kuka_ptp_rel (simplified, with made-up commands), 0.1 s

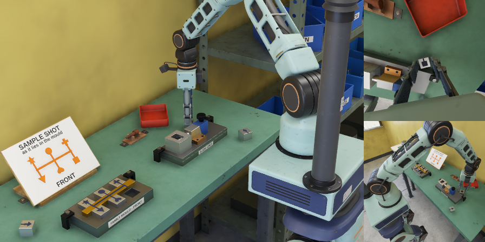R joints 30 50 13 88 -14 44 -42, 549 -199 51, 0 0 -100, 52 -85 0, 41. Torso joints 399. Base. Camera -508 1223 987, 53 -70 -47, -80 -60 -3

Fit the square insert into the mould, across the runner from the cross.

PTP_REL {A1 -0.01, A2 0.14, A3 -0.03, A4 -0.03, A5 -0.02, A6 -0.11, A7 0.00}
